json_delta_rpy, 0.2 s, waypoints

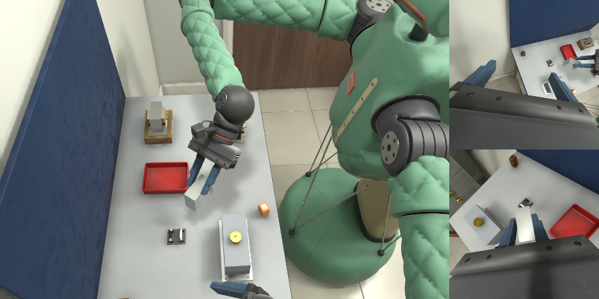R 579 311 116, 40 60 -70, 83 -55 0, 31. L 544 657 310, 66 -31 -69, -42 -91 0, 110. Camera 510 755 852, 1 -60 -80, -100 -2 0

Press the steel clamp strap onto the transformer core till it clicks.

{"right": {"position": {"x": -16.9, "y": -51.0, "z": 4.3}, "rotation": {"roll": 0.0, "pitch": 0.6, "yaw": 7.8}, "grip": 0.18}, "left": {"position": {"x": 0.2, "y": 0.7, "z": -1.0}}}
